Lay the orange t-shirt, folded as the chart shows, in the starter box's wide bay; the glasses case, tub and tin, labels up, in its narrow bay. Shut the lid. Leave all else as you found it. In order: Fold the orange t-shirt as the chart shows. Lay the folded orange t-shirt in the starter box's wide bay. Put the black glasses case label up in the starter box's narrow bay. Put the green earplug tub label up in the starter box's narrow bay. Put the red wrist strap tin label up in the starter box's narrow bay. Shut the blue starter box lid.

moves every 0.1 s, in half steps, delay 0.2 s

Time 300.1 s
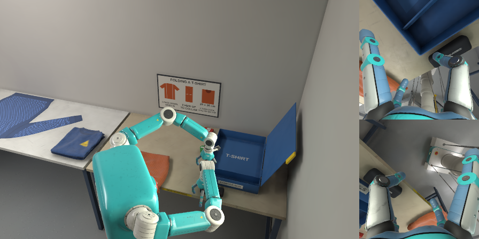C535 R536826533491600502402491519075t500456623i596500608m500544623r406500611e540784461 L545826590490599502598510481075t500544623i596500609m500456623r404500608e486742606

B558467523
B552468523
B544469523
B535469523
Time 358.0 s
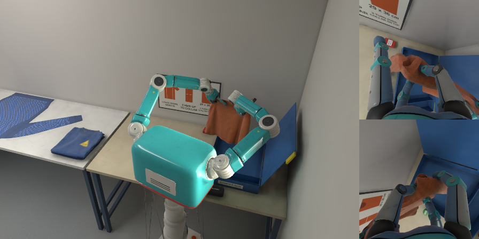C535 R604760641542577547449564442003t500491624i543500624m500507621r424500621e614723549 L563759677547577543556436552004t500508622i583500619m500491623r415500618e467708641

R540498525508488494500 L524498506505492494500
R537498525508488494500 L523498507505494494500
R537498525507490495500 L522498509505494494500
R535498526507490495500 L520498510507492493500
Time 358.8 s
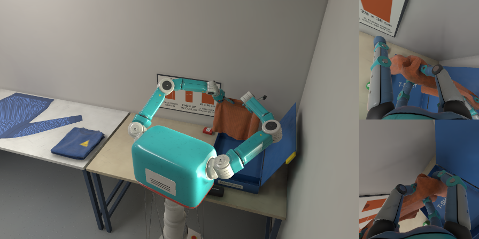C535 R621760653538569562464572441003t500491624i543500624m500507621r424500621e617730549 L574760682548569555545427552004t500508622i583500619m500491623r415500618e479713637

R532500534510492495500 L521500516508496494500
R533500535510494495500e495512514 L522500517508496494500
R532500536510492495500 L522502520508496494500
R530500538510492495500 L521502521509496492500
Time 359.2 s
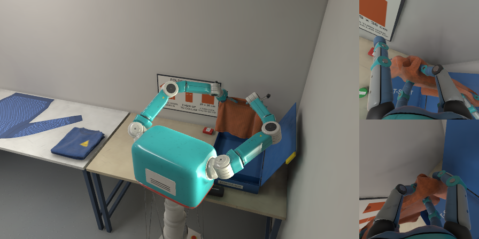C535 R629761660536564568470577444003t500491624i543500624m500507621r424500621e617733552 L580761685548563561540423549004t500508622i583500619m500491623r415500618e485717635

R530504538510494495500 L521502521509496492500
R528502538510496495500 L521502521508498494500
R526500537510496495500 L518502522508498494500
R523500534510496495500 L517502520508498494500
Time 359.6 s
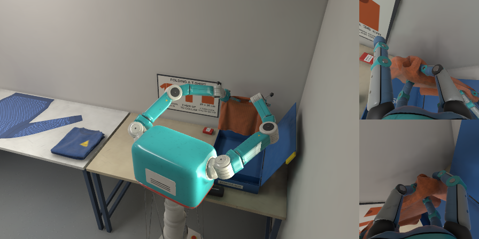C535 R636762669535558574476582448003t500491624i543500624m500507621r424500621e615738558 L585762691549557566534418546004t500508622i583500619m500491623r415500618e490723634

R520500529508496497500 L515500516507498495500
R515500522507498498500 L511500515507498495500
R511500518505498497500 L508498512
R508496512 L505498507503500497500
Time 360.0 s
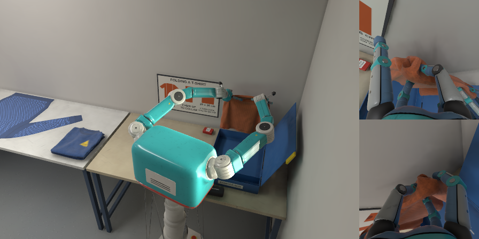C535 R641763677534553578479585452003t500491624i543500624m500507621r424500621e612742564 L589763695550552569531415542004t500508622i583500619m500491622r415500618e494729633

R505496507504500498500 L502498504
R500496503
L499494499501500499500
R500496497
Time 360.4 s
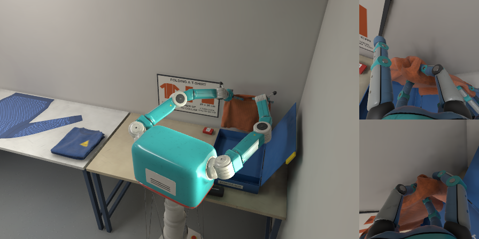C535 R643764680534550580480587454003t500491624i543500624m500507621r424500621e611744566 L590764697551550570529414541004t500508622i583500619m500491622r415500618e495731633

R500496497
hold
hold
hold
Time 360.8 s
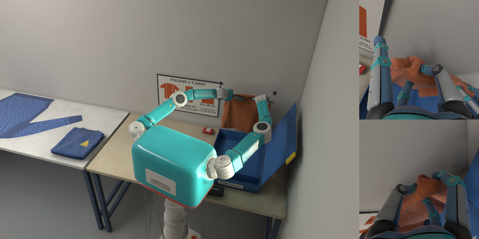C535 R643764680534550580480587454003t500491624i543500624m500507621r424500621e611744566 L590764697551550570529413540004t500508622i583500619m500491622r415500618e495731633

hold
hold
hold
hold
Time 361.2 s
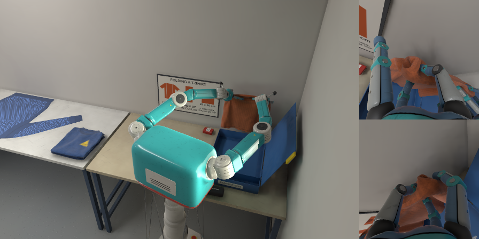C535 R643764680534550580480587454003t500491624i543500624m500507621r424500621e611744566 L590763697551550570529413540004t500508622i583500619m500491622r415500618e495731633

hold
hold
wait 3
R501498499501500499500 L501498499
R504500501 L503500500503502500500
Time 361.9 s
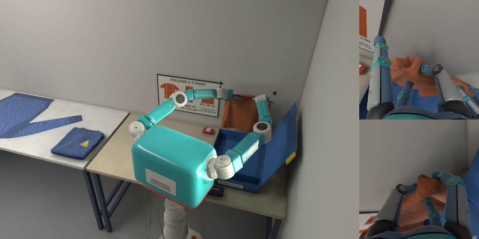C535 R643764680534550580480587454003t500491624i543500624m500507621r424500621e611744566 L590763697551550570529413540004t500508622i583500619m500491622r415500618e495731633

R510506504504500498500 L506506503505506497500
R512508505505500497500 L509510505504506496500
R511512502505500497500 L510514504504506496500
R510514501 L510516501m500536466
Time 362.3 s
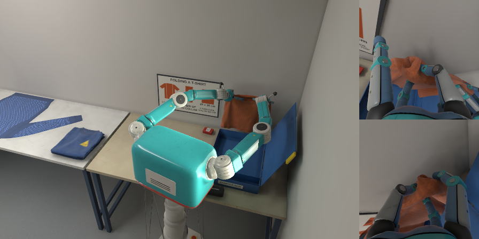C535 R644765681534548581481588456003t500491624i543500624m500507621r424500621e610745566 L591765698553547570529412538004t500508623i583500619m500491622r415500618e496732633

R508516497 L507516498503502500500
R505518497501500499500 L505518497
R504520496 L504520496
R504520496 L503520494
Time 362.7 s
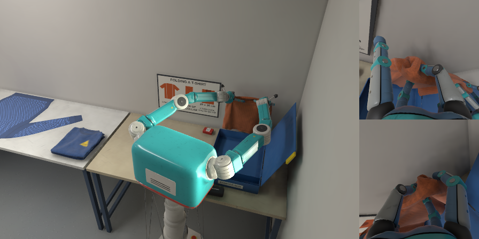C535 R646769681534546582482589458003t500491624i543500624m500507621r424500621e611748567 L594769699555546570529411536004t500509623i583500619m500491622r415500618e497736634

R503518494 L500518497
R500516494 L500516497
R500512497 L498512496
R500506497 L498506496
